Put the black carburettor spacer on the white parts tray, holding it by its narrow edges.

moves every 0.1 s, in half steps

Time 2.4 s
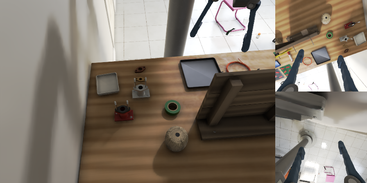C554 R444586592500600500453500588124e448549514 L547587353500600500413500549124e499532421

L500500500500500500460
L492504499500500500460
L477508496500502500460
L451516491500508500460
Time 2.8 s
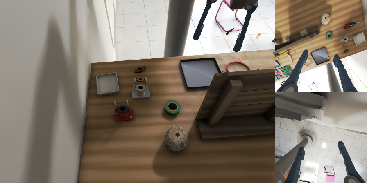C554 R444586592500600500453500588124e448549514 L545588353500600500413500549085e499532421

L422526484500518500461
L397534481500530500500
L381542478500538500500
L375544477500544500500e478534524
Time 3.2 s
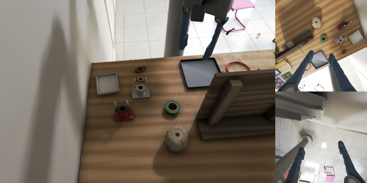C554 R444586592500600500453500588124e448549514 L529594349500600500422500563056e495538424

L373548475500548500500e482532520
L373550475500548502500
L373554477500548502500
L373558477498548502500
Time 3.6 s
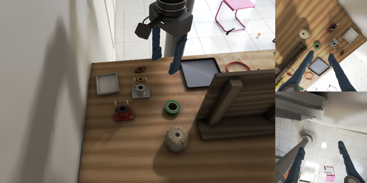C554 R444586592500600500453500588124e448549514 L508602345501600501442500581056e493543427

L375564477498548502500
L381570476498548502500
L387576478498548502500
L395586481498548502500e506548479
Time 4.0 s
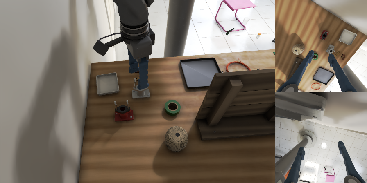C554 R444586592500600500453500588124e448549514 L489613342501600500466500594056e492552425

L408596484498548502500
L428600485498540502500
L451600489498530502500
L471592493498520502500
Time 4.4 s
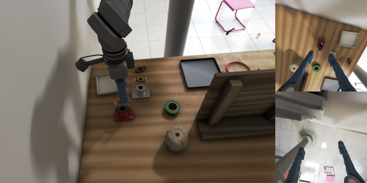C554 R444586592500600500453500588124e448549514 L477629340501600500487500599056e494561421

L487580495
L496564496
L498550498
L500536498
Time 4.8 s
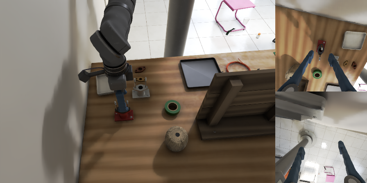C554 R444586592500600500453500588124e448549514 L476640339501600500490500600056e495568420

L500524500
L502516500
hold
L500504500
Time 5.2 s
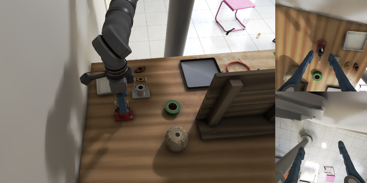C554 R444586592500600500453500588124e448549514 L476642339500600500490500600056e495570420

hold
hold
L496512498500502500500
L494524497500504500500
L492538497500506500500
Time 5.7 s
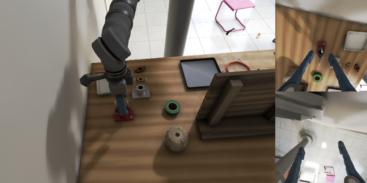C554 R444586592500600500453500588124e448549514 L475645339500600500492500600056e495571420

L492542497
L496540496500504500500
L498532498
L500520498
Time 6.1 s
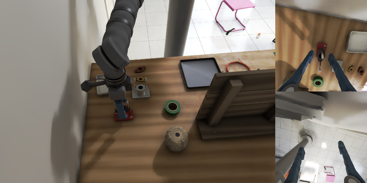C554 R444586592500600500453500588124e448549514 L475651339500600500494500600056e497574418

L500512500
hold
hold
hold
L498500500500500500460
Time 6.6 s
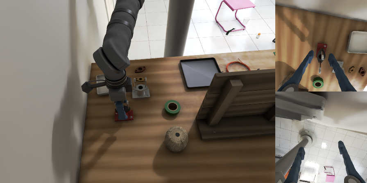C554 R444586592500600500453500588124e448549514 L475652339500600500494500600056e497575418

L498500500500500500460
L500500500500500500460
hold
hold
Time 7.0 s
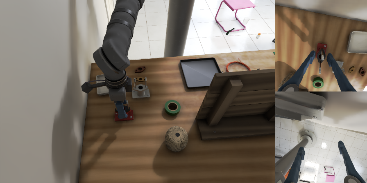C554 R444586592500600500453500588124e448549514 L475652339500600500494500600033e497575418

L500500500500500500460
L498500500500500500490
L498500500500500500490
L500500500500500500490
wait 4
L500490500
L500480500
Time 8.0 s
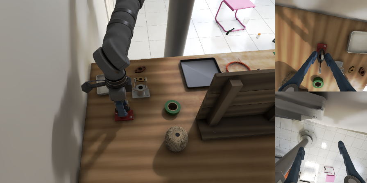C554 R444586592500600500453500588124e448549514 L474651339500600500494500600031e497575418

L500468500
L500464500
L500460500
L500458500
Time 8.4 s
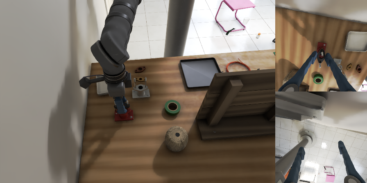C554 R444586592500600500453500588124e448549514 L474645339500600500494500600031e496572419

L500458500
L500458500
L500458500e498468498
L498456502
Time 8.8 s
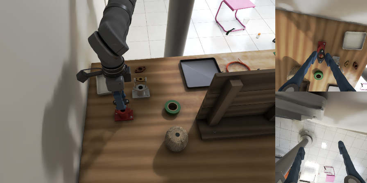C554 R444586592500600500453500588124e448549514 L474639339500600500494500600031e495568419

L490458519
L480462540
L464480574
L450498600
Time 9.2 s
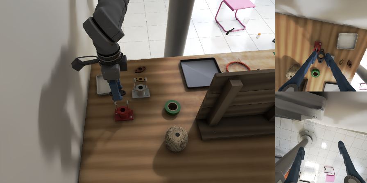C554 R444586592500600500453500588124e448549514 L471633346500600499494501600031e492564425

L444520616
L442536621
L454538597
L467536572
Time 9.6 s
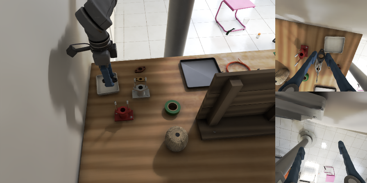C554 R444586592500600500453500588124e448549514 L462638364500600499494501600031e486567443

L475530551
L482528542e493504533
L486528536502498500500e494460521
L480534540502500500500e494428517
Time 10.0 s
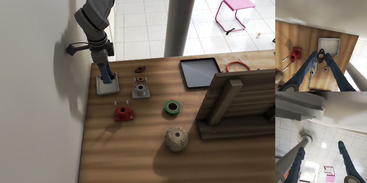C554 R444586592500600500453500588124e448549514 L459643371500600500493500600031e485568449

L475544549e495420513
L471554553500502500500e497442514
L477554545e499470512
L485546528e499490506
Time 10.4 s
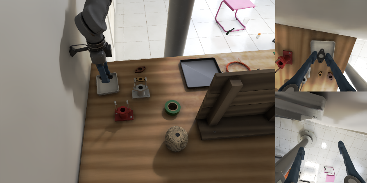C554 R444586592500600500453500588124e448549514 L455651378500600500494500600031e484558451

L492534515e500498498
L497522506e502498496
L498512502
hold
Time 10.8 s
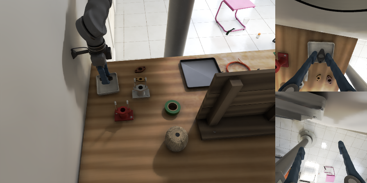C554 R444586592500600500453500588124e448549514 L455655380500600500494500600031e484557450

hold
hold
L500510500
L502520500
L502530498
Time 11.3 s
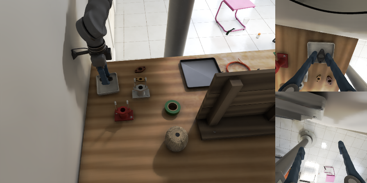C554 R444586592500600500453500588124e448549514 L454656380500600500494500600031e484558450

L502534498
L502530498
L500524498
L500516500
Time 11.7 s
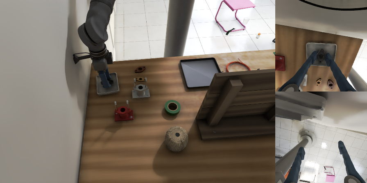C554 R444586592500600500453500588124e448549514 L455661379500600500494500600031e484561449

L500510500
hold
L500502500
hold
hold
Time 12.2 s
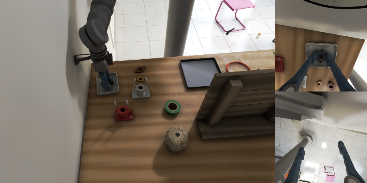C554 R444586592500600500453500588124e448549514 L455663379500600500494500600031e484562449

hold
L500500500500500500510
L500500500500500500508
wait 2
L500500500
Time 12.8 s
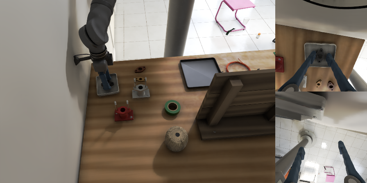C554 R444586592500600500453500588124e448549514 L455663379500600500494500600039e484562449

L500490500
L500478500
L500452500
L500432500
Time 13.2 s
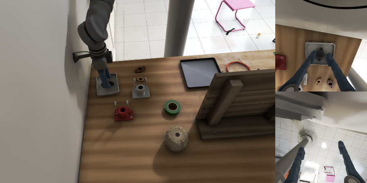C554 R444586592500600500453500588124e448549514 L455658379500600500494500600039e484560449

L500412500e499440514
L498402500500500500531e503430512
L500406500e505432508
L500420500e507442505
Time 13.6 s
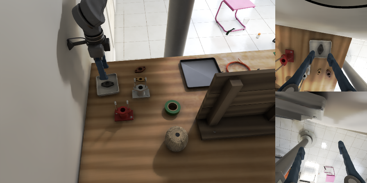C554 R444586592500600500453500588124e448549514 L455643379500600500494500600060e484550452

L500442500e506458501
L500462500
L500478500
hold
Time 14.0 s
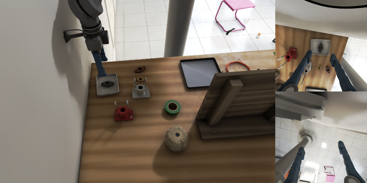C554 R444586592500600500453500588124e448549514 L455637379500600500494500600070e485545452

hold
hold
hold
hold
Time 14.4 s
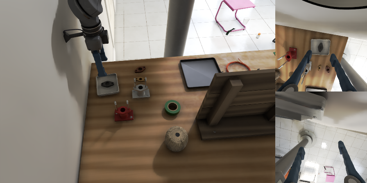C554 R444586592500600500453500588124e448549514 L455636379500600500494500600070e485544452

hold
hold
hold
hold
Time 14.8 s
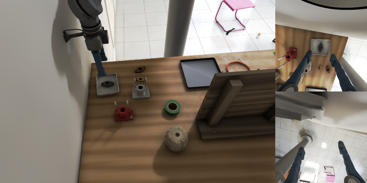C554 R444586592500600500453500588124e448549514 L455636379500600500494500600070e485544452

done
